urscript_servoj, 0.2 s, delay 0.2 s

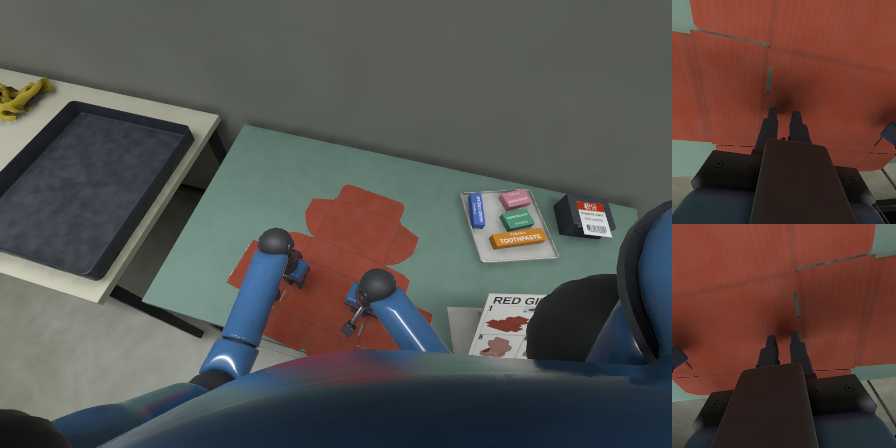R joints -20 -22 109 4 -82 56, 295 -122 33, 6 9 -99, -58 -81 -11, 20. L joints -26 4 85 6 -90 -10, 407 34 34, -6 -8 -99, -58 -81 10, 20. Torso joints 775. Base. Head -12 61. Camera 94 -14 903, 47 -10 -88, -21 -98 0
servoj([-0.3519, -0.3822, 1.9010, 0.0619, -1.4307, 0.9688]) # right
rq_move(200) # right
servoj([-0.4455, 0.0676, 1.4801, 0.1024, -1.5672, -0.1831]) # left
rq_move(201) # left
set_torso([0.775])
set_base([0.000, 0.000, 0.0000])
set_head([-0.2103, 1.0659])

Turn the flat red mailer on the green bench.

servoj([-0.3546, -0.3698, 1.8273, 0.0631, -1.3697, 0.9679]) # right
servoj([-0.4407, 0.0776, 1.4029, 0.1027, -1.5000, -0.1948]) # left
set_base([0.000, 0.000, 0.0003])
